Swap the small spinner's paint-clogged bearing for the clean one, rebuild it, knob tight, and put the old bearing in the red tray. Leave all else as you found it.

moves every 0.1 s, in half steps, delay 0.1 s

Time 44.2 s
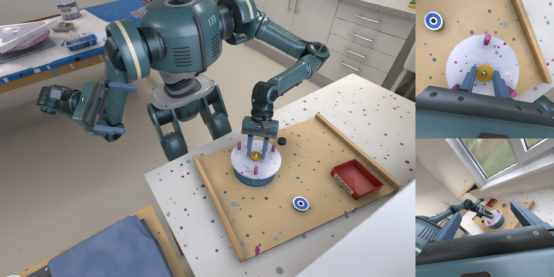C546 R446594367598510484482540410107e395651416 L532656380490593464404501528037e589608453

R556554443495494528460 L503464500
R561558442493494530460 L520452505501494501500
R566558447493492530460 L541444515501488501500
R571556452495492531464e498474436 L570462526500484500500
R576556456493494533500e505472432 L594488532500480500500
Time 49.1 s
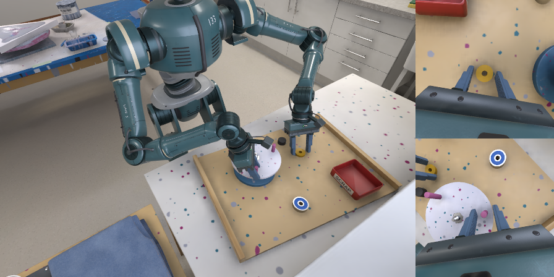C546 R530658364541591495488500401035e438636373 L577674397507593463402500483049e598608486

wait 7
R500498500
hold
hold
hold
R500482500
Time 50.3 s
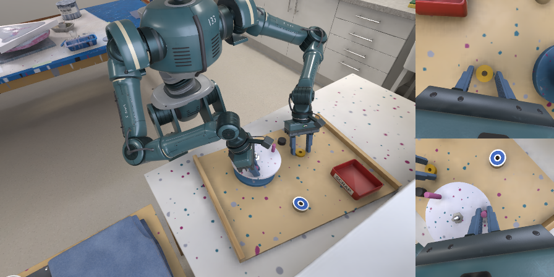C546 R530658364541591494488500401011e438636373 L577674397507593463402500483049e598608486

R500466500
R501458501
R499456499
R490454487503504500500e508488491
R481458473503506500500 L500498500500500500525
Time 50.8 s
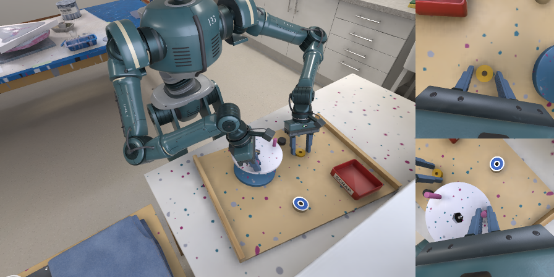C546 R530650364541591494488499401011e440633370 L577674397507593463402500483049e598608486

R468476452500508500500 L499478499500502500500
R457492436500512500500 L494454497500504500500
R452498429501514499500 L473434491500510500500
R452498429500514500500 L449426481500518500500
R452498429500512500500 L425438472499524501500
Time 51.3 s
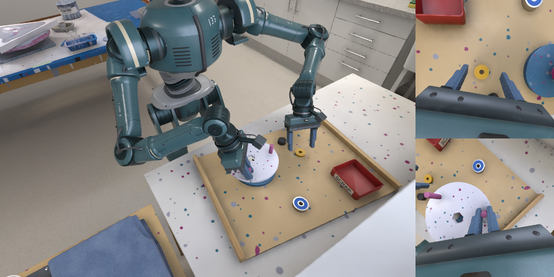C546 R521644350540591491478500402011e434630367 L575665396505592462401500487074e599605486

R452498429500512500500e467492493 L409458468497526500500
R452500429501514499500 L403470465497526500500
R452500431501514499500 L402474463497526500500
R457498438500512500500 L402474463499526501500e479500421
R467498451500508500500 L405474466499526501500
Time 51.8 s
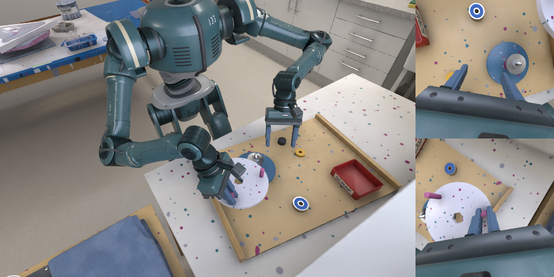C546 R508645331539591487466501406011e424627364 L551653387496592460401500511074e596606469

R481498473 L419478472497522500500
R494498492500502500500 L439484480497516500500
L469490489500508500500
hold
hold
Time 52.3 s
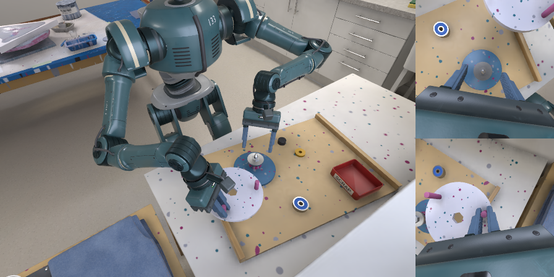C546 R503645324538591484462500407011e422626363 L532648380489591461404500528074e591605454

L500500500
hold
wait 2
R500498500501500499500 L500520500
L500540500
L500552500
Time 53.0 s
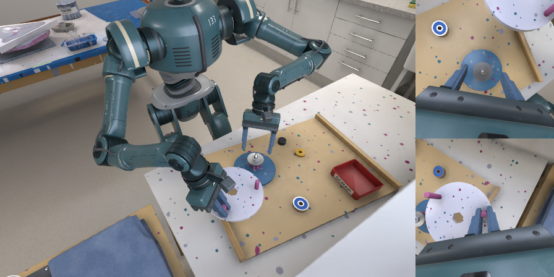C546 R504645324538591485463500407011e422626363 L532650380489591461404500528074e590606454

L499554499
L499544501
L499528501
L500514500
hold
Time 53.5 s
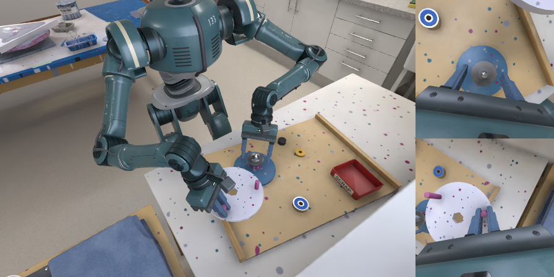C546 R503645324538591485463500407011e422626363 L532662380489591461404500528074e589612456

hold
L500500500500500500470
hold
hold
hold
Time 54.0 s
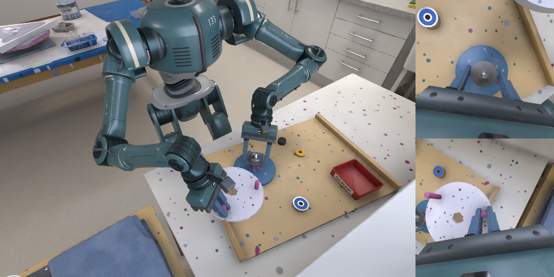C546 R503645324538591485462500407011e422626363 L532662380489591461404500528057e589612456

hold
hold
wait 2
L499486501
L499472501
L499462501
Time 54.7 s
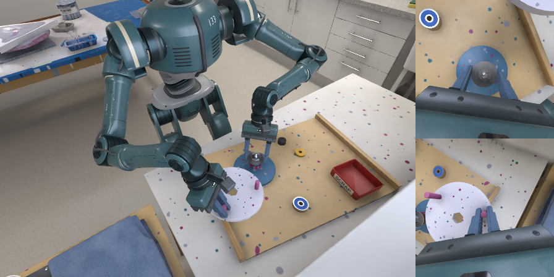C546 R504645324538591485462500407011e422626363 L532661379489591461404500528055e589612456

L499460501
L499458501
L503460500
L525466491500494500500
L548478485500490500500
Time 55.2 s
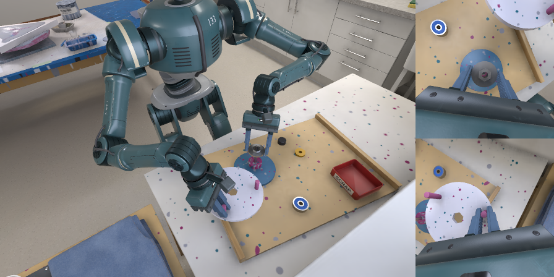C546 R503645324538591485462500407011e422626363 L532650379489591461404500527055e590607454

L569500478500486500500
L584520473499484499500
L591528472499484499500e512496525
L591528472500484500500
L587534473500482500500
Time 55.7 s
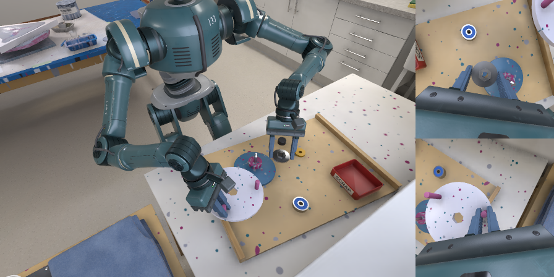C546 R504645324538591485463500407011e422626363 L554653373494591460401500514055e593605460

L577546478499482499500
L552562486499486499500
L525574494500490500500
L506564497500494500500
L501544499
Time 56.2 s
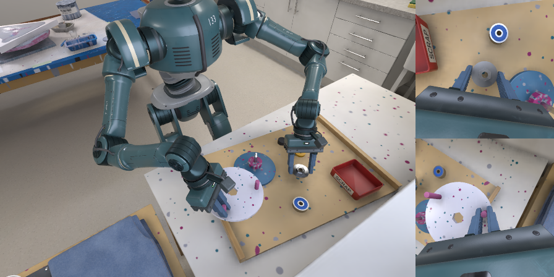C546 R503645324538591485463500407011e422626364 L568667369499591459400500501055e592610462

L500530500
L499522501
hold
hold
hold
hold
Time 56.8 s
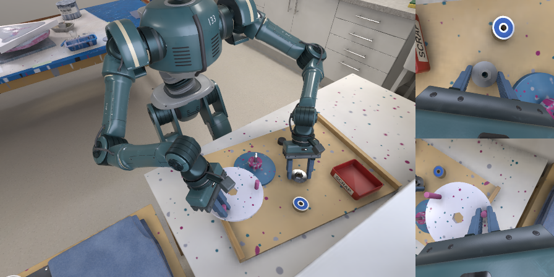C546 R503645324538591485462500407011e422626364 L568674368500591459400500500055e591613461

hold
L500500500500500500500
hold
hold
hold
L500500500500500500513
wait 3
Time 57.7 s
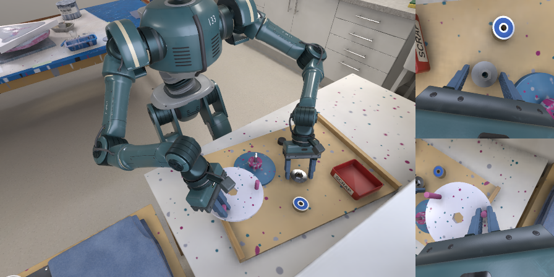C546 R503645324538591485463500407011e422626364 L568674368500591459400500500068e591613462

L500492500
L499472501
L492448503500504500500
L479426507500506500500
L461418512499510499500
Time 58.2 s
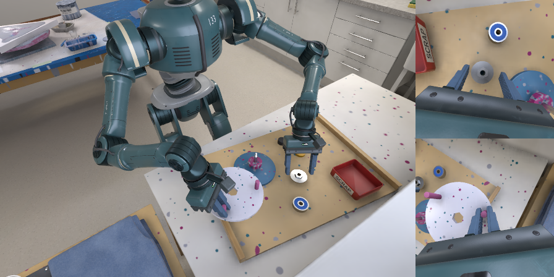C546 R504645324538591485463500407011e422626364 L567666369499591459400500502068e592611462

L437428519497514500500
L418444524499518501500
L411456525499518501500
L409462528497518500500
L407466530497518500500
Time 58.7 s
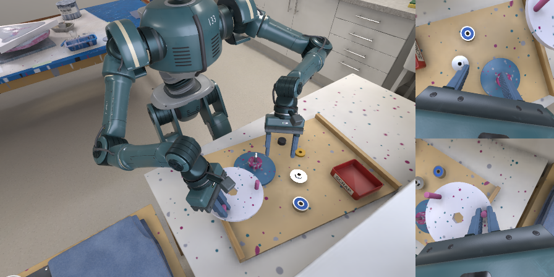C546 R503645324538591485462500407011e422626364 L547649375493590457401500516068e593606460

L420476525499516501500
L446502515499512501500
L472520509499508501500
hold
hold
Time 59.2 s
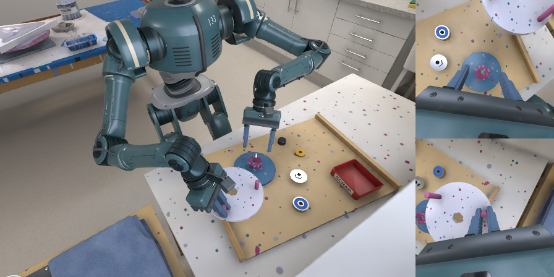C546 R504645324538591485463500407011e422626364 L532648380488589457404500528068e591607456

L500500500
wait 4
L501524501
L501550501e499516510
L503564500
L500566500
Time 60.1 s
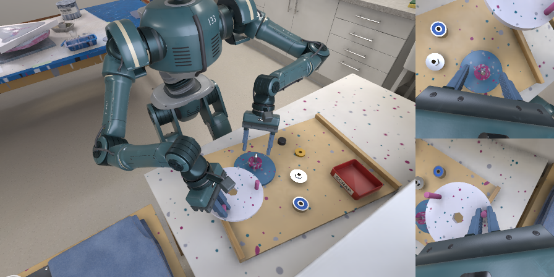C546 R503645324538591485463500407011e422626364 L532653380487589457404500528068e591609457

L499556501
L500538500
L500520500
hold
hold
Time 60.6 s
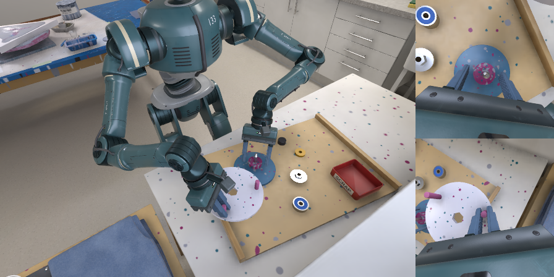C546 R503645324538591485463500407011e422626363 L532666380487589457404500528068e589615459

L501500501500500500468
hold
hold
hold
hold
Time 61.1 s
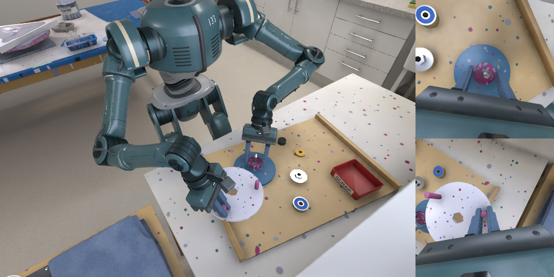C546 R503645324538591485463500407011e422626363 L532666380487589457404500528047e589615459

hold
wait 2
L500480500
L500462500
L500452500
L500448500
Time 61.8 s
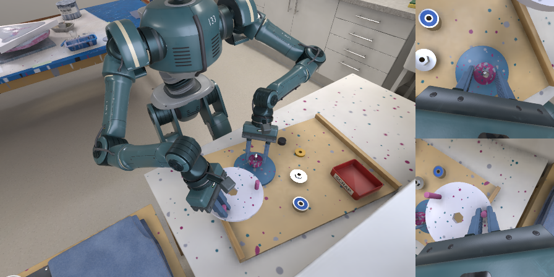C546 R504645324538591485463500407011e422626363 L532662380487589457404500528047e589613459

L500448500
L504450499
L525460494500494500500
L551470488500486500500
L578490483500482500500
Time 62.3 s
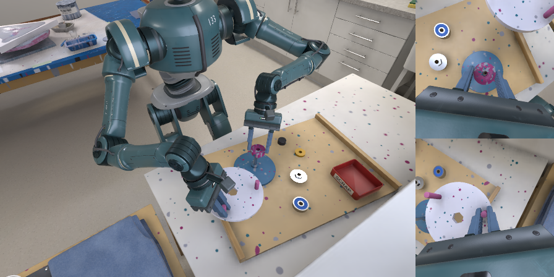C546 R503645324538591485463500407011e422626364 L534649379488589457403500526047e592608458

L594508480500478500500e517486531
L601516479500478500500
L601516479499478499500
L600516480499478499500
L600516480500478500500
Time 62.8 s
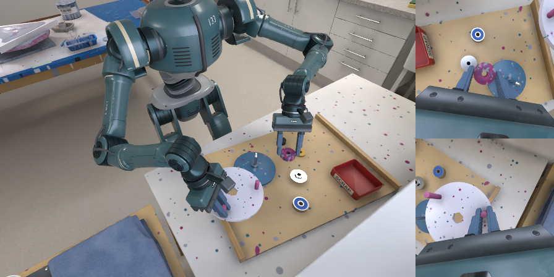C546 R503645324538591485463500407011e422626363 L559650374497589455400500507047e595605465

L600514477500476500500
L599514479499476499500
L599514479499478499500
L600514480501478499500
L600514480501478499500
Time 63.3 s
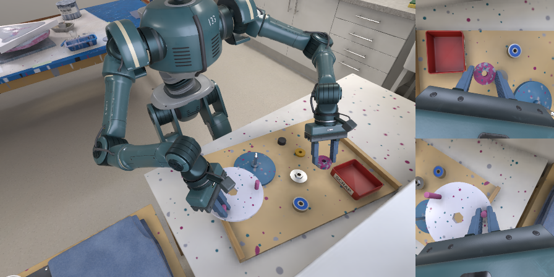C546 R503645324538591485462500407011e422626363 L587655368506589455401500485047e596605467

L596514481499478499500
L580512483499482499500
L562508488499486499500
L532504492
L510500498
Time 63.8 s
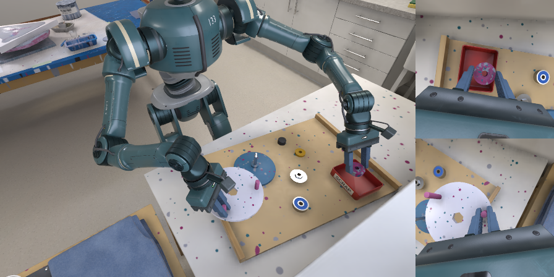C546 R504645324538591485462500407011e422626363 L611658363515589457405500467047e594605461

L500498500
hold
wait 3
L504522499
L510546498
L507560498
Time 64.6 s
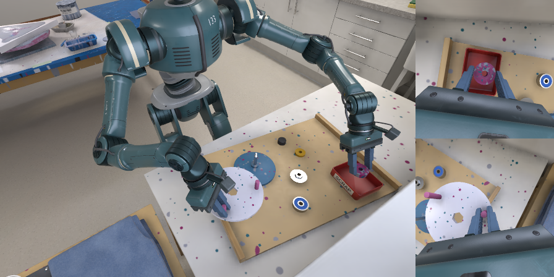C546 R503645324538591485463500407011e422626363 L612660363515589457406500467047e594606460

L503556500
L500544500
L500528500
hold
L500510503
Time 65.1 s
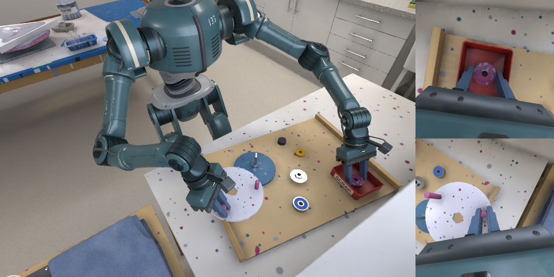C546 R503645324538591485463500407011e422626363 L614673362515589457406500467047e591611459

hold
hold
hold
L500500500500500500500
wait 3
L500502500500500500510
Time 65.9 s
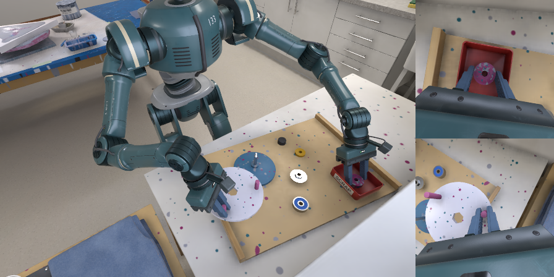C546 R503645324538591485462500407011e422626363 L614673362515589456406500467047e591611459

L500502500500500500507
hold
hold
L500492500
L499476501503502500500
